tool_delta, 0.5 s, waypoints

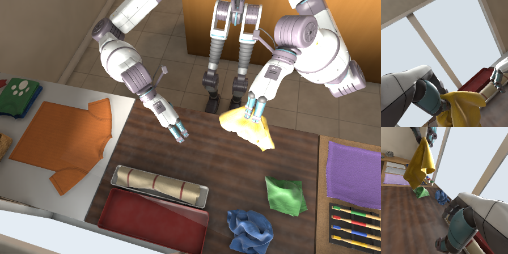R -99 837 417, 27 96 -5, 44 -17 -88, 60, tips 22 18 153, 30 98 155, 6 99 155. L 146 644 359, -16 94 -31, 44 34 83, 0, tips 22 -43 154, 32 -62 155, 5 -62 155. Base. Camera 1812, -6 89 45, 100 7 0

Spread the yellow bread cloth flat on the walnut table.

R511512500492535511501t500500500i500500500m500500500 L509490496500503510501t503466486i496521491m501511494 B500500500
